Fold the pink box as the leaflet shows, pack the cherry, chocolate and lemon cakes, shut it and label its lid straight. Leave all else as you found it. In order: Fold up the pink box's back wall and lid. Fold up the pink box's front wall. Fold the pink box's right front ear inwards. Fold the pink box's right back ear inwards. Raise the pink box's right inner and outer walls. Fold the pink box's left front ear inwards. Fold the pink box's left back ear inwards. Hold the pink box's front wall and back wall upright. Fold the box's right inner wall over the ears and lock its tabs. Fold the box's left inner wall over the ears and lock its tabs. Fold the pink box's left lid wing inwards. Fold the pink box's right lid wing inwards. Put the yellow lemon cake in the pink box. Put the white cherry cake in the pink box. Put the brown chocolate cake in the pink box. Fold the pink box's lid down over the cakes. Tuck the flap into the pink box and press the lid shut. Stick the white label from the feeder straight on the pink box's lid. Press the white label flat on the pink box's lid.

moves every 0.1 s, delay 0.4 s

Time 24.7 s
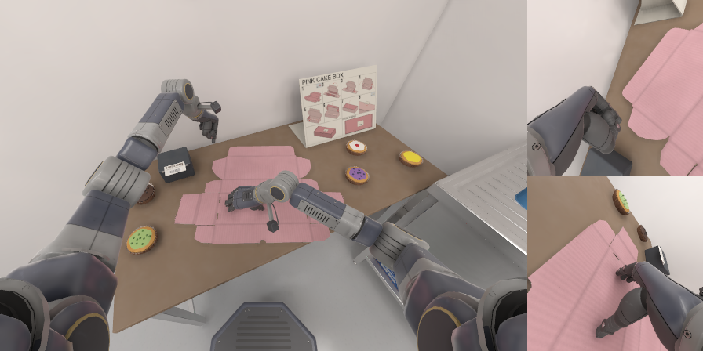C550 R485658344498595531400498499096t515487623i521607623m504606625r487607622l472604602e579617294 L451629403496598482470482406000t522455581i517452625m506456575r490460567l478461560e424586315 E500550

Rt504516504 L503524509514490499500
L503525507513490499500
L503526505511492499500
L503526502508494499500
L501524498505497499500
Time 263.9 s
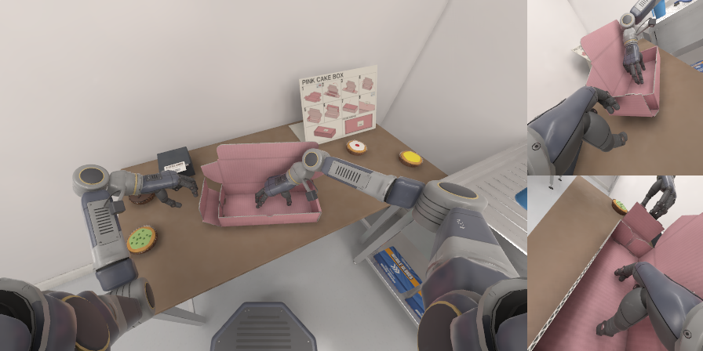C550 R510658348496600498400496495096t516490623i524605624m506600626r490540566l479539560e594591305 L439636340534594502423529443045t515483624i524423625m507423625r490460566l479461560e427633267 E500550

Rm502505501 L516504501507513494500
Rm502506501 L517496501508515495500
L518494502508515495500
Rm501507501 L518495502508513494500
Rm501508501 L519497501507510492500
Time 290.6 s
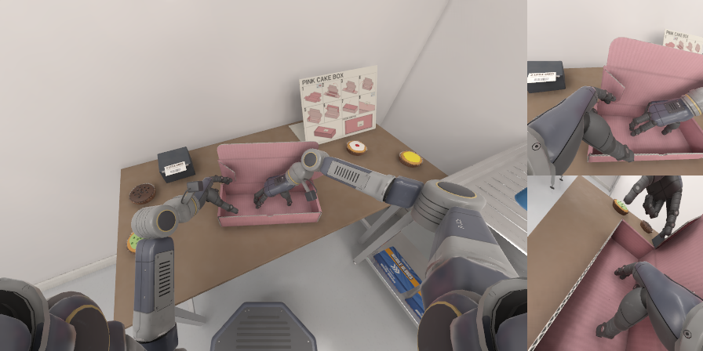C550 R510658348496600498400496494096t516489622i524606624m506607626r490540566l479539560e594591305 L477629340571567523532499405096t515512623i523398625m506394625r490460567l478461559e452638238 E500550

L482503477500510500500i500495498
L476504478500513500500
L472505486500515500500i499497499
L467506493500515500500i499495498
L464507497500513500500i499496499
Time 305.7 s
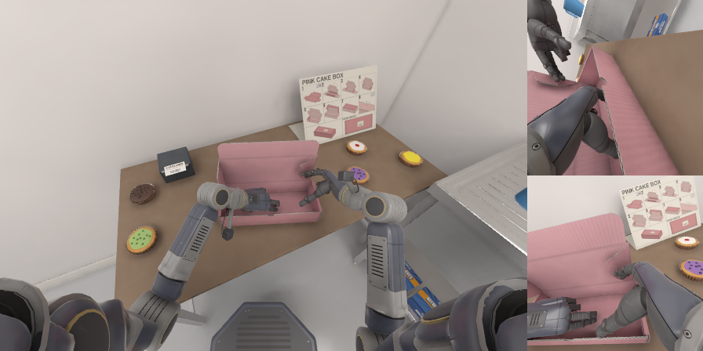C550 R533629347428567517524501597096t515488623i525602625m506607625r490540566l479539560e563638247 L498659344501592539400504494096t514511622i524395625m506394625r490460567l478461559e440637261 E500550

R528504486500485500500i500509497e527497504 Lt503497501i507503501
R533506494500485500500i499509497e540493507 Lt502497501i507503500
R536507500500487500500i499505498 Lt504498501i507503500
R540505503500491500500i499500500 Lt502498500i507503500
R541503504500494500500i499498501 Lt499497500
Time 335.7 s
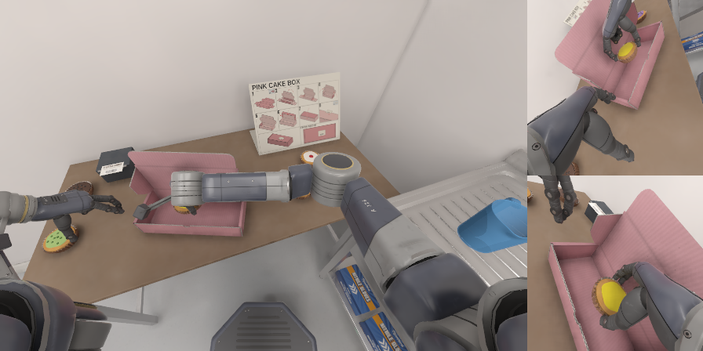C551 R442634335496600505442493581073t515504624i523592626m506591625r490543556l478541551e539584317 L386628314500600500433500425096t515512623i524394624m506394625r490460567l478461559e400620245 E500550

R501521500e498509496
R501516500
R501511499t499507501i501497501
R501506499
hold
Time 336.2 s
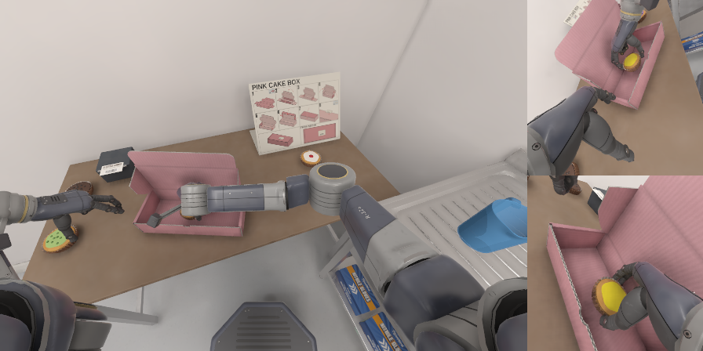C551 R442649337496600505441494581073t515504624i523592626m506591625r490543556l478541551e539590315 L386628314500600500433500425096t515512623i524394624m506394625r490460567l478461559e400620245 E500550

hold
hold
hold
hold
R501500499
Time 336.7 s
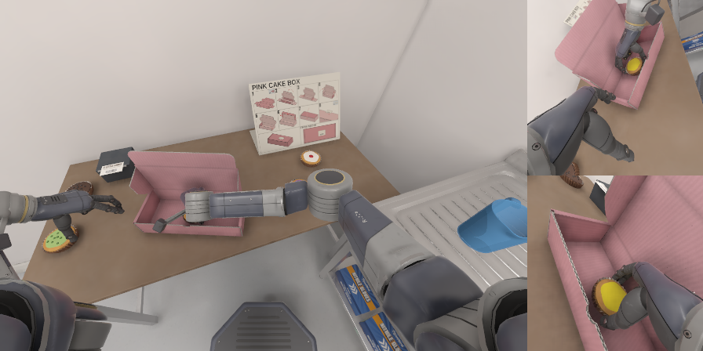C551 R442655337496600505442493581073t514503625i524591626m506591625r490543556l478541551e538593314 L386628314500600500433500425096t515512623i524394624m506394625r490460567l478461559e400620245 E500550

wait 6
Rt501507500i499498500
Rt500503500i500499500m500498500
Rt500499500i500501500m500501500
Rt500498500i500502500m500502500
Rt500497500i500503500m500503500
Rt500497500i500504500m500504500
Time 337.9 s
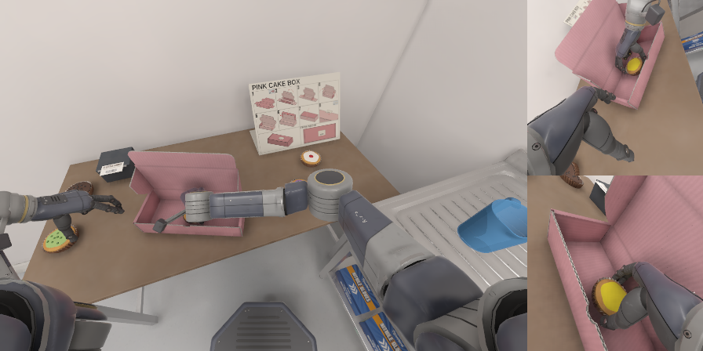C551 R442655337496600505442493581073t514503625i524591626m506591625r490543556l478541551e538593314 L386628314500600500434500425096t515512623i524394624m506394625r490460567l478461559e400620245 E500550

R501499499t500490499i500506500m500511500r500499502l500499501
Ri500506500r500498506l501498505
Rt501493499i500506499r500499505l500499504
Ri500504499r500498504l501498504
Rm500502500r500499505l500499504
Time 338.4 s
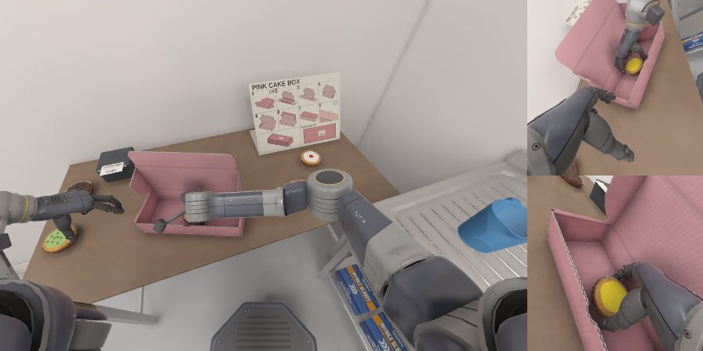C551 R442655337496600505442493581082t514499624i524596626m506596625r490543556l478541551e538593314 L386628314500600500433500425096t515512623i524394624m506394625r490460567l478461559e400620245 E500550

Rt500499500r500499505l501499504
Rr500501503l500501503
Rr500500502l500500501
Rm500501499r500500501l500500501
hold
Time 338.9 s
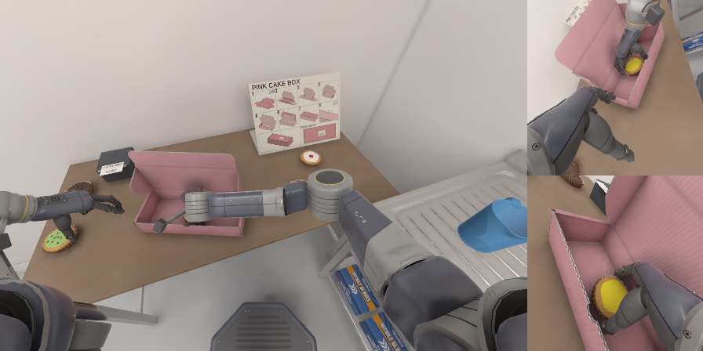C551 R442655337496600505442493581096t515490623i524604625m506604626r490540563l478539557e538593314 L386628314500600500433500425096t515512623i524394624m506394625r490460567l478461559e400620245 E500550

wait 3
R501493499
R501485499
R501477498m500501500
R501472496e500487505
R501470494m500499500e499484506
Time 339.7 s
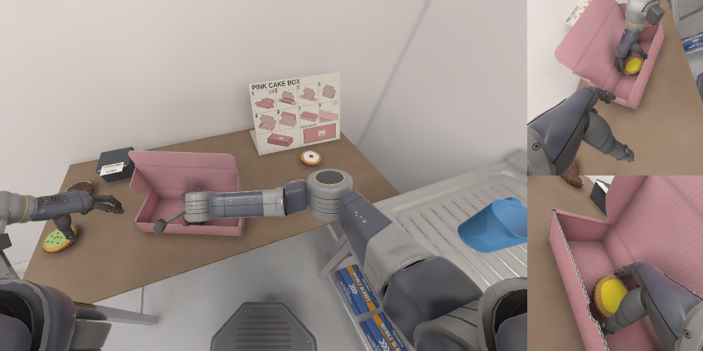C551 R442655337496600505442494581096t515489623i524604625m506604625r490540566l478539560e538593314 L386628314500600500434500425096t515512623i524394624m506394625r490460567l478461559e400620245 E500550

R501469494e499485505
R501478496
R501491498
hold
hold
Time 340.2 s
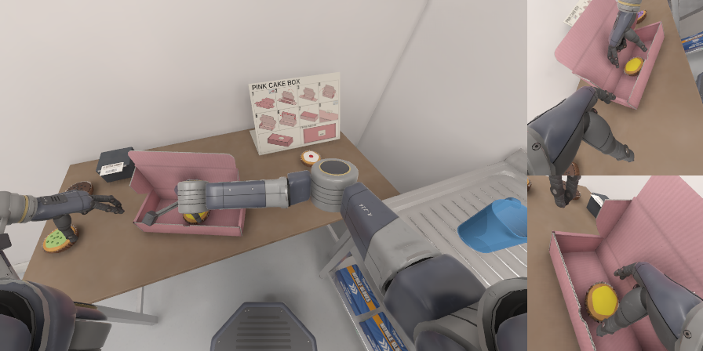C551 R442641336496600506442493581096t515489623i524604625m506605625r490540566l478539560e539587316 L386628314500600500434500425096t515512623i524394624m506394625r490460567l478461559e400620245 E500550

hold
R501499499
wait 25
R500480487i500501500m500501501
R499461475501500499500t500498499i500502499m500502500
R499454472m500502500e489477503
R500454473m500501500e490474503
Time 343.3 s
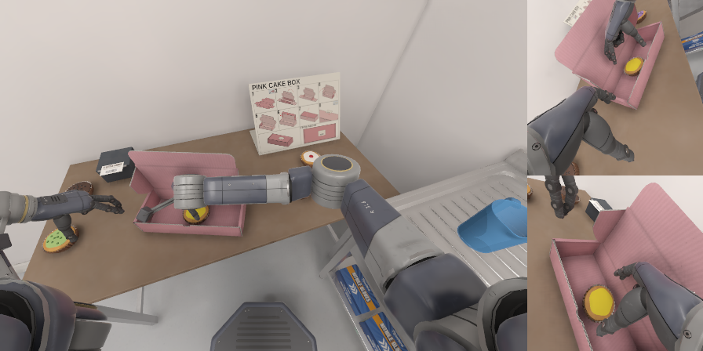C551 R442637335496600505442493581096t515489623i524604625m506604625r490540566l478539560e539585317 L386628314500600500434500425096t515512623i524394624m506394625r490460567l478461559e400620245 E500550

R500452477500500499500t500499500
R500451484
R501449492501500499500
R502449499e492470500
R505450505500500499500e499471500
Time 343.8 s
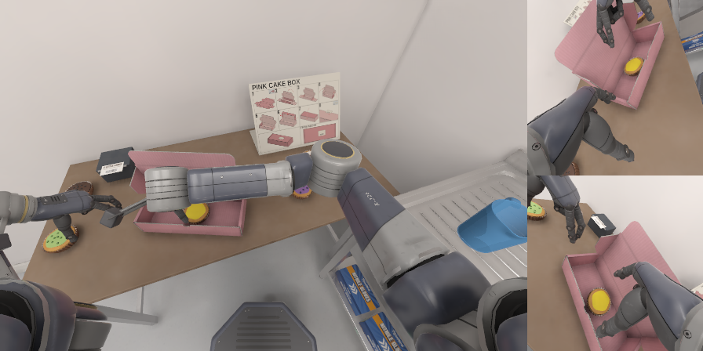C551 R441616323497600506442493581096t515488623i524602626m506606625r490540566l478539560e536576319 L386628314500600500434500425096t515512623i524394624m506394625r490460567l478461559e400620245 E500550

R511455510500500499500e505478501
R524477519501500499500e520490505
R535499526501500499500 L501499499
R540512529
R541517529
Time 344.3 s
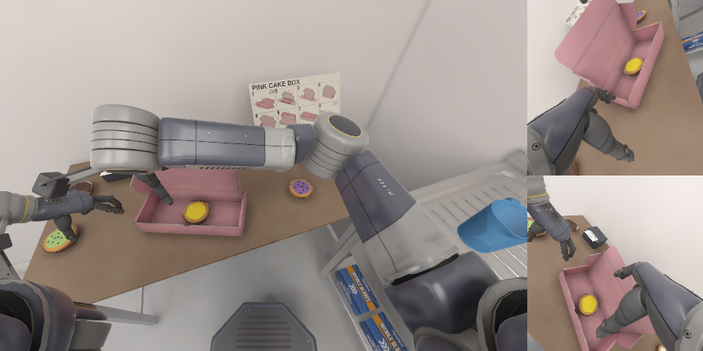C551 R443589322499600507441493581096t515487623i524602626m506606625r490540566l478539560e532562318 L386629314500600500433500425096t515512623i524394624m506394625r490460567l478461559e401621245 E500550

R540518528501500499500e541515502
R539518527e540513499 Le500499500
R539518527e540515496
R540518527500500499500e538516494 Le498502501
R540518528501500499500e536514492
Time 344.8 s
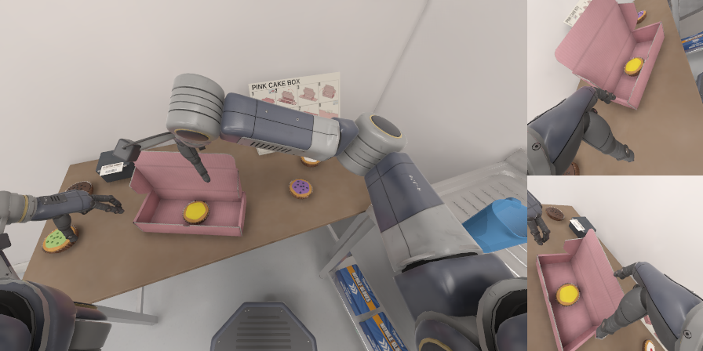C551 R462591337500600508441493581096t515487623i524602626m506606625r490540566l478539560e550564322 L386628314500600500433500425096t515512623i524394624m506394625r490460567l478461559e400621245 E500550

R540519527501500499500e534515490
R540516527e532514488
R540517527e529514487
R539518528501500499500e525513487
R539518528e522512487
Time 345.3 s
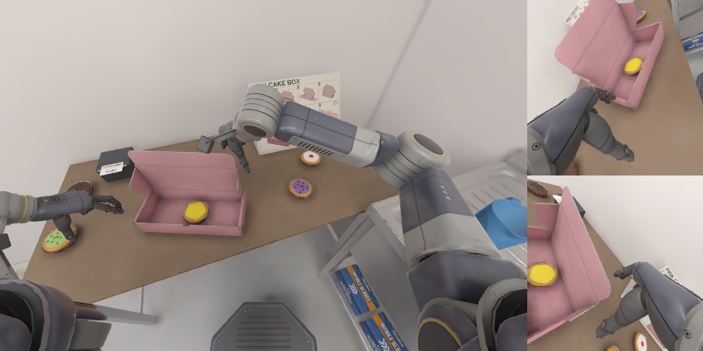C551 R483601353502600510441493580096t515487623i524602626m506606625r490540566l478539560e572572319 L386628314500600500433500425096t515512623i524394624m506394625r490460567l478461559e400620245 E500550

R540517528e520511487
R540518527501500499500e517509488
R540518527
R540518527
R540517528
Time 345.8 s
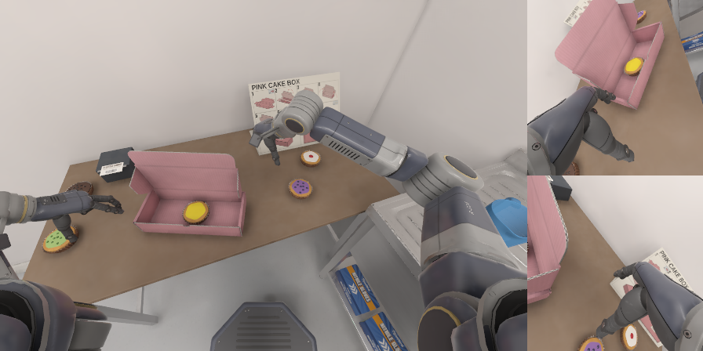C551 R505611369503599510441493580096t515487623i524602626m506606625r490540566l478539560e588579312 L386628314500600500434500425096t515512623i524394624m506394625r490460567l478461559e400620245 E500550

R539517528501501499500
R539517527e503505496
R540518527501500499500e501503498
R540518528e498503500
R537518527501500499500
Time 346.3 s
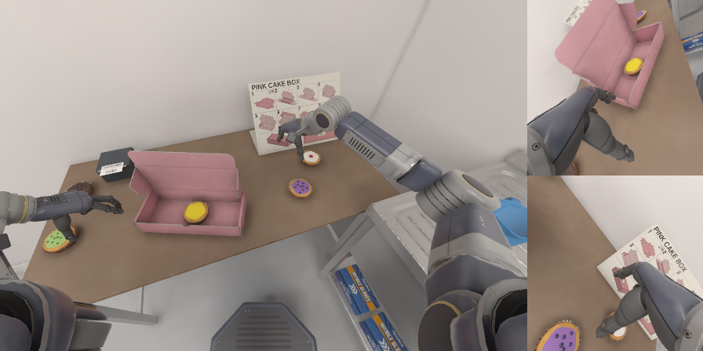C551 R527621386504599511441494580096t515487623i524602626m506606625r490540566l478539560e595585306 L386628314500600500434500425096t515512623i524394624m506394625r490460567l478461559e400620245 E500550

R531525521
R523531515
R512521507
hold
R500499499
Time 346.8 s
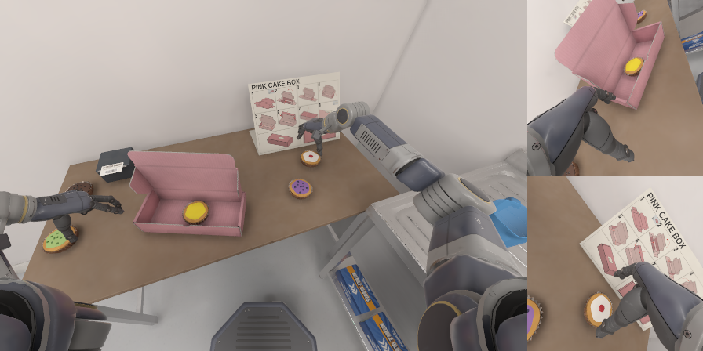C551 R547632401506599512441494580096t515487623i524602626m506606625r490540566l478539560e595587305 L386628314500600500434500425096t515512623i524394624m506394625r490460567l478461559e400620245 E500550

hold
hold
hold
hold
hold
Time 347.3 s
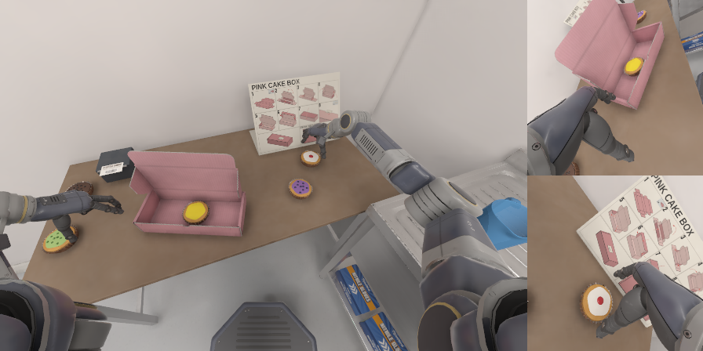C551 R552640405506599512441494580096t515487623i524602626m506606625r490540566l478539560e592591305 L386628314500600500433500425096t515512623i524394624m506394625r490460567l478461559e400620245 E500550

R499498498
hold
R501499499
hold
hold
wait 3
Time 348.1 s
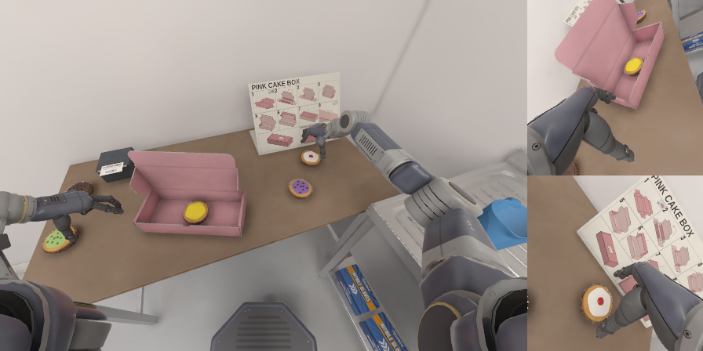C551 R552639404506599512441494580096t515487623i524602626m506606625r490540566l478539560e592591305 L386628314500600500434500425096t515512623i524394624m506394625r490460567l478461559e400620245 E500550

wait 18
R501514500
R502528501
R502530501
R502525500e493507500
R501519498
R501513498
R500506499
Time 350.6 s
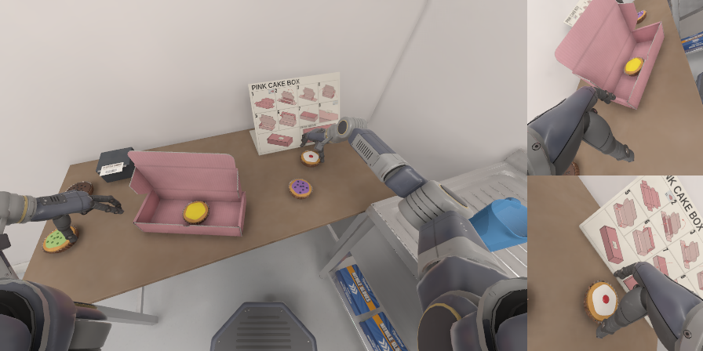C551 R552647405506599512441494580096t515487623i524602626m506606625r490540566l478539560e590594305 L386628314500600500434500425096t515512623i524394624m506394625r490460567l478461559e400620245 E500550

Ri500505498
hold
Ri500504499
hold
hold
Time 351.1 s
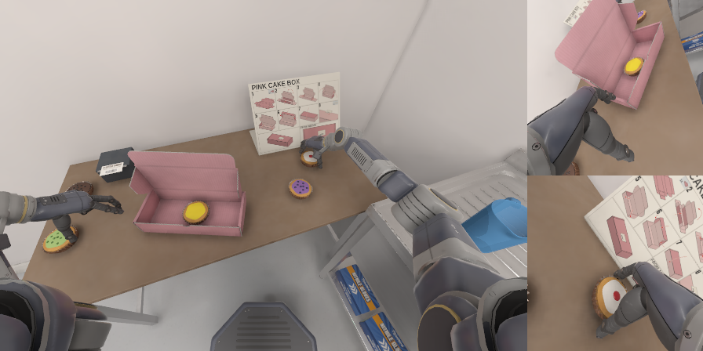C551 R552655405506599512441493580096t515487623i524602626m506606625r490540566l478539560e588597305 L386628314500600500434500425096t515512623i524394624m506394625r490460567l478461559e400620245 E500550

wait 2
Rt500504501i500494501m500496500
Rt500512502i500486501m500488500
Rt500511501i500486501m500488500
Rt500513500i500501500m500488500
Rt500504501i499500500m500501500
Rt500507502i499496501m500498500r500500498l501501498
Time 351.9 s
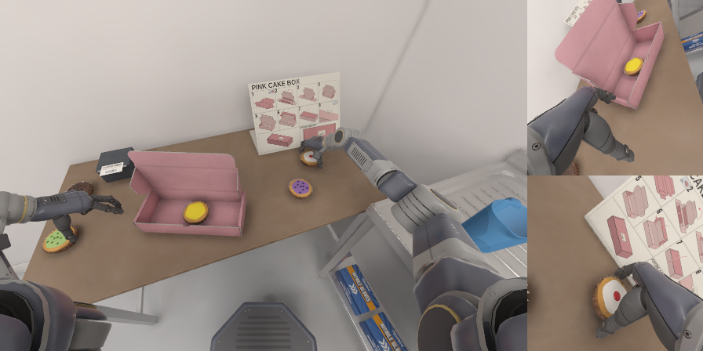C551 R552655405506599512441494580096t515488623i524604625m506606625r490540566l478539560e588597305 L386628314500600500433500425096t515512623i524394624m506394625r490460567l478461559e400620245 E500550

Rt499506502i500492501m500495500r500500497
Rt500508502i500494501l501500497
Rt500509501r500500497l501500497
Rr500500497
Rr500500497l500500498
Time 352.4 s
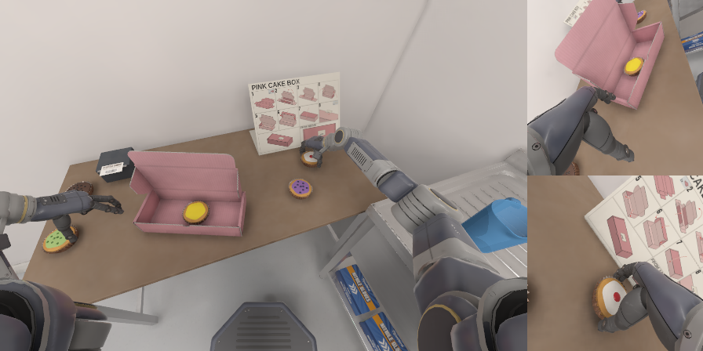C551 R552655405506599512441494580087t515496624i523597625m506599625r490540566l479539559e588597305 L386628314500600500433500425096t515512623i524394624m506394625r490460567l478461559e400620245 E500550

Rr500500497l500500498
hold
Rt500506501i500495500m500496500r500501497l500501498
R501497499
R501481499
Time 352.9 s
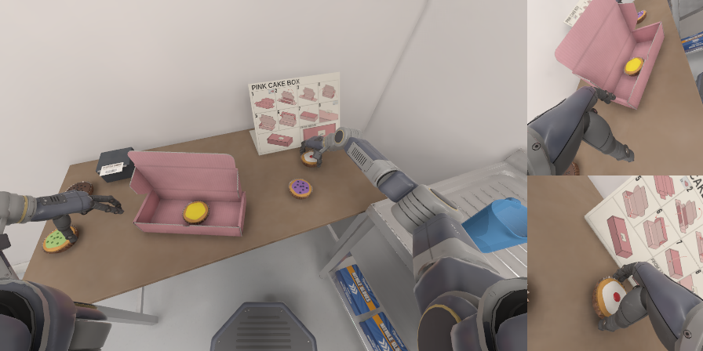C551 R552655405506599512441494580083t515498625i524595626m506597625r491540561l479539555e588597305 L386628314500600500434500425096t515512623i524394624m506394625r490460567l478461559e400620245 E500550

R500463499t501508501i499495501m500496501r499501498l500501498
R500455499
R500454497e510479503
R500452495i500493500m500498499r500502499e511477503
R500450493t500505500i500494500l500501500e510478502
R501449492e510478500
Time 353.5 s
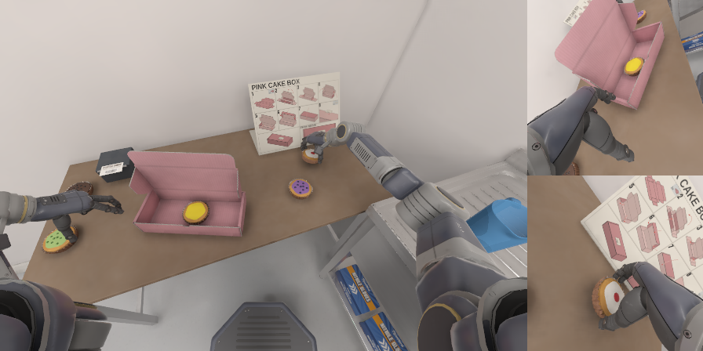C551 R552647405506599512441493581080t515499625i524595625m506594625r490541557l479541552e590594305 L386628314500600500433500425096t515512623i524394624m506394625r490460567l478461559e400620245 E500550

R500448490t500507500i499493500m500499500e509475501
R500448489
R499447489
R500448489t501508500i499492500m500498500
R499449488e502473502
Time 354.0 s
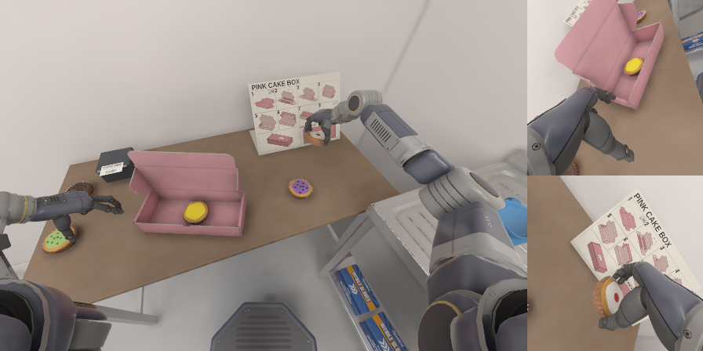C551 R552621403506599513441493580077t515500625i524594625m506591625r490543556l478542551e597582306 L386628314500600500434500425096t515512623i524394624m506394625r490460567l478461559e400620245 E500550

R492453483e503475499
R483460477e502480499
R473476472e503487497
R465490468
R461498466500500500500
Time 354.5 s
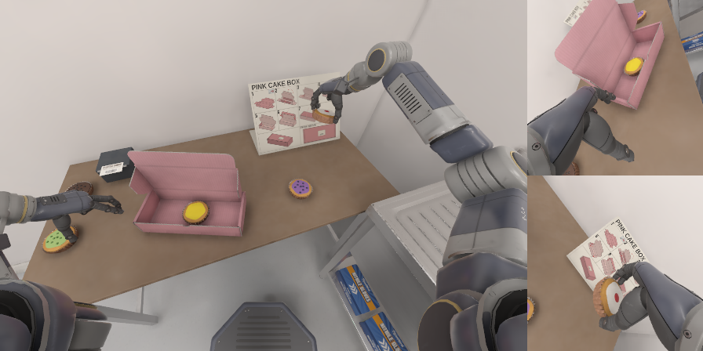C551 R552592397506599513441493581075t515501624i524592625m506589625r490543556l478542551e600568306 L386628314500600500434500425096t515512623i524394624m506394625r490460567l478461559e400620245 E500550

R460499465
R461500465
R461499465t500510501i500491501m500497500e492493506
R460499465e487490509
R460499465e485490510
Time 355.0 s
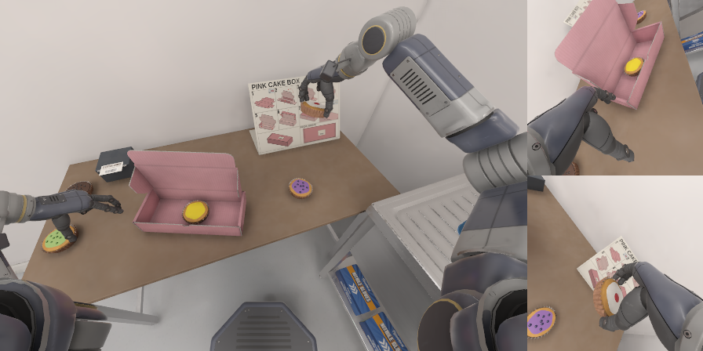C551 R536580382506599513441493580074t515501624i524592625m506589625r490543556l478542551e601561305 L386628314500600500433500425096t515512623i524394624m506394625r490460567l478461559e400620245 E500550

R460500465e482489511
R461499466
R461499465
R461500465
R461499465e468487512
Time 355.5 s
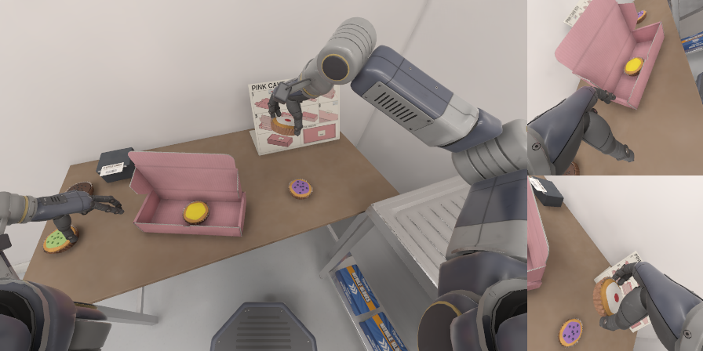C551 R514581362506599513441493580072t514502624i524591625m506588625r490543556l478542551e596558309 L386629314500600500434500425096t515512623i524394624m506394625r490460567l478461559e400620245 E500550

R461499465e464486511
R461499465t502509500i499491500m500498500e461488510
R462499466e458491508
R462502466e456491505
R464506467e457494503
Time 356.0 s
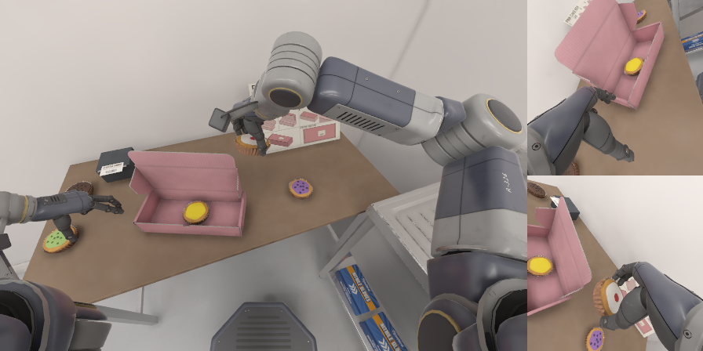C551 R491581343506599513441493580071t514503625i524591625m506587625r490543556l478542551e581551316 L386628314500600500434500425096t515512623i524394624m506394625r490460567l478461559e400620245 E500550

R473521472e467505503
R483537480e478514503
R492546488e489521504
R499550495e497524504
R502551502e501525503
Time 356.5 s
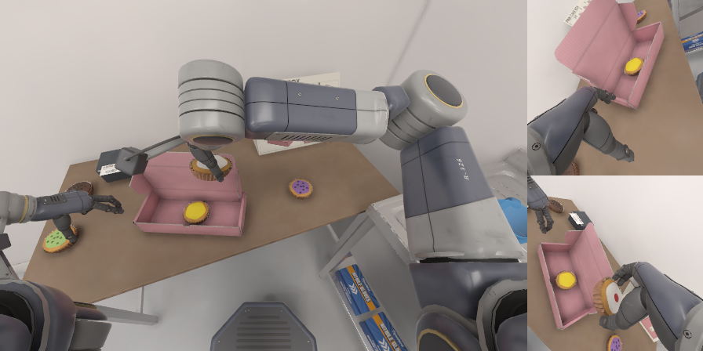C551 R470582325507599513441493581070t515503624i524590625m506586625r490543556l478542551e557546320 L386628314500600500433500425096t515512623i524394624m506394625r490460567l478461559e400620245 E500550

R502549508e502526502
R502546517e507526502
R502544524e508523500
R503543527e509521500
R503539526
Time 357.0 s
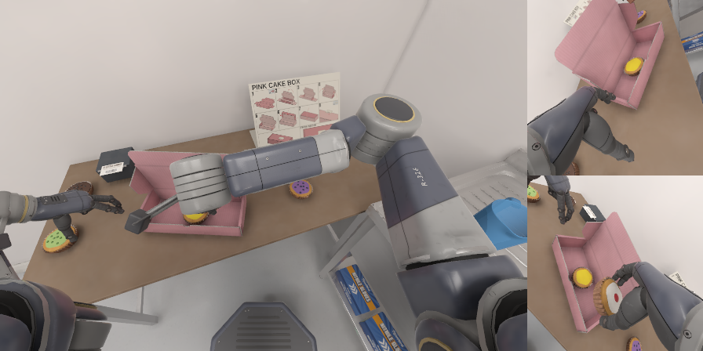C551 R465607320506599513441494580070t515503624i524590625m506586625r490543556l478542551e551557321 L386628314500600500433500425096t515512623i524394624m506394625r490460567l478461559e400620245 E500550

R502523516
R501506504
R501499499
hold
R501499499
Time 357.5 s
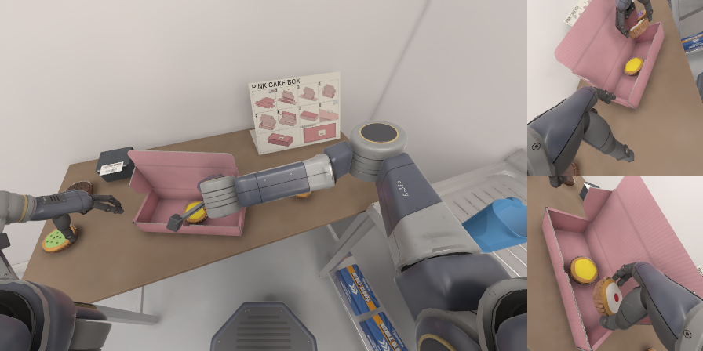C551 R465632333506599512441494580069t515503624i524590625m506586625r490543556l478542551e555569322 L386628314500600500434500425096t515512623i524394624m506394625r490460567l478461559e400620245 E500550

hold
hold
hold
hold
hold
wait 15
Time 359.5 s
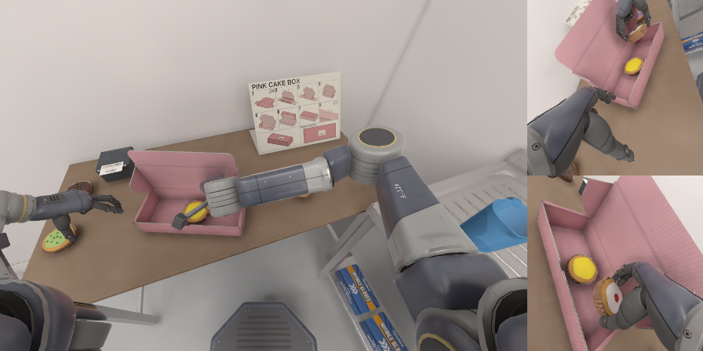C551 R465634334506599513441493580069t515503624i524590625m506586625r490543556l478542551e555571322 L386628314500600500433500425096t515512623i524394624m506394625r490460567l478461559e400620245 E500550

hold
hold
hold
hold
Rt500508500
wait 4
R504511501
R506522503
R504528504e500513498
R502529503e498512498
R501526501
R501522500500501500500
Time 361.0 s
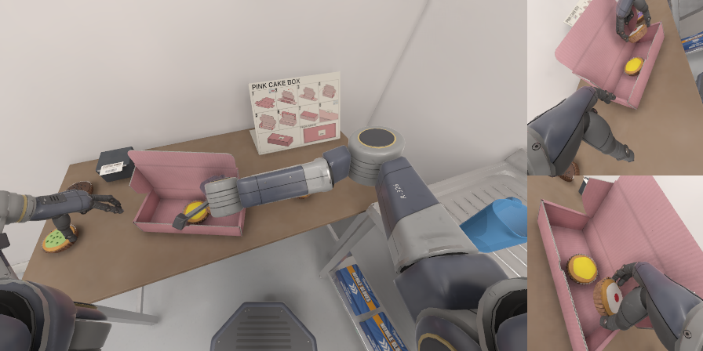C551 R466636334506599513441494580069t515503624i524590625m506586625r490543556l478542551e555572321 L386628314500600500433500425096t515512623i524394624m506394625r490460567l478461559e400620245 E500550

R501516500
R501511500
R501506499t501510500i499492500m500496499
R502504498t501509500i499495500r500500501
Rm500496500l501499501
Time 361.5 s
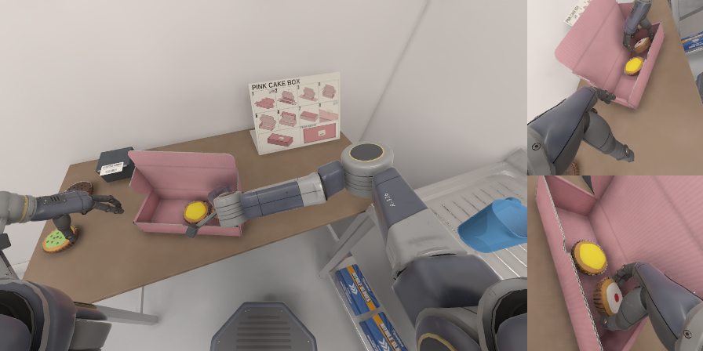C551 R467651336507599512441494581069t515503624i524589625m506586625r490543556l478542551e555580320 L386628314500600500434500425096t515512623i524394624m506394625r490460567l478461559e400620245 E500550

R502504499
Rr500499501l501499501
hold
hold
hold
